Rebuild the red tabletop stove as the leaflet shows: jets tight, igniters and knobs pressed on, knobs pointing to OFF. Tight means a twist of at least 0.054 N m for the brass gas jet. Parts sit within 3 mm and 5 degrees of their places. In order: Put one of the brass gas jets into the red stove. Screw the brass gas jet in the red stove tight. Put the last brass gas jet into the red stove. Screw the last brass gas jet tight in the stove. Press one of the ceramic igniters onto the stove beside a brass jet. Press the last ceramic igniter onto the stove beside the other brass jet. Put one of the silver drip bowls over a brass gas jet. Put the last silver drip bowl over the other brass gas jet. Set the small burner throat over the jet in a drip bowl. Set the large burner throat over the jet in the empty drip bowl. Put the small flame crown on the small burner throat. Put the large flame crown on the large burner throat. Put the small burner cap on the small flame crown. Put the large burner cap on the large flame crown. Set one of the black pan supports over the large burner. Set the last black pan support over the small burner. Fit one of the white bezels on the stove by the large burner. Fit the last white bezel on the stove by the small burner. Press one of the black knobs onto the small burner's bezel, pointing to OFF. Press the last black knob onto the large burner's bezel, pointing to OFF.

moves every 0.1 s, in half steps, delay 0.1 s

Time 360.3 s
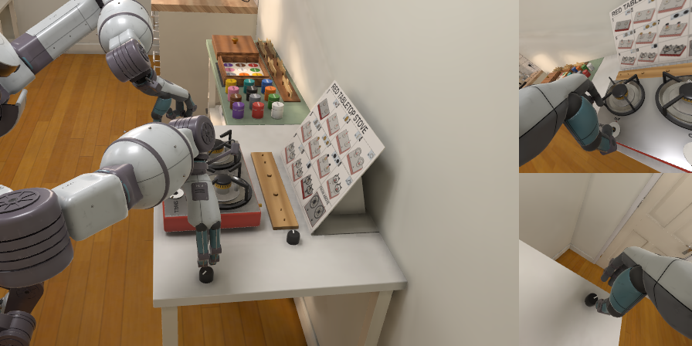C533 R488691464500600500514500401043t522526653i533590654m509589654e430626393 L455669571502600501435502424030t524477634i524407636m509446592e392604655

R501514501500510500500 L486464603501512501500e410536585
L486464603500512500500e416562585
L486468606500512500500
L486470606501512501500e416564569
L486470606501512501500e415560559
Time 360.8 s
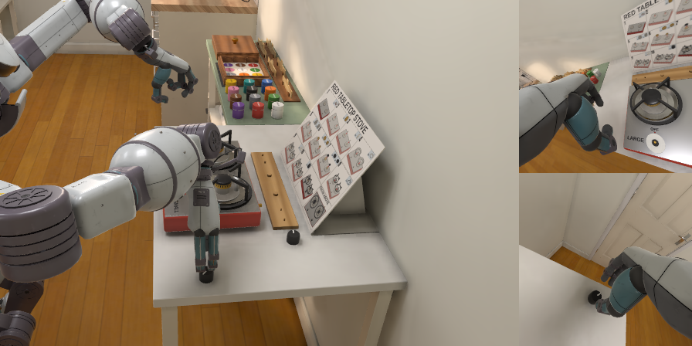C533 R488693465500600500509500400043t522526653i533590654m509589654e431626394 L452660599501600500426501433030t524477634i524407636m509446592e368618677

L486472606500512500500
L486472606500512500500e415558544
L485474607500512500500e423562536
L486480609501512501500e421550530
L488482607501512501500e426548525
